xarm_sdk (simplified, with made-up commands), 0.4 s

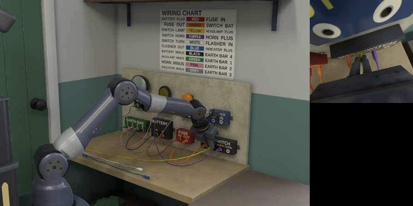R 720 -250 850, 54 0 -84, 0 -100 0, 10. Base. Camera -748 -1180 1432, 74 63 -22, 65 -76 0
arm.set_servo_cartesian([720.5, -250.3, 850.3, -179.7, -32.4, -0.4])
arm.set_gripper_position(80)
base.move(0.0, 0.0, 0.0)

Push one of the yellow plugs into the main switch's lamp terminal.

arm.set_servo_cartesian([718.1, -250.5, 849.7, -179.9, -33.2, -0.5])
arm.set_gripper_position(0)
base.move(0.7, -0.1, 0.0)
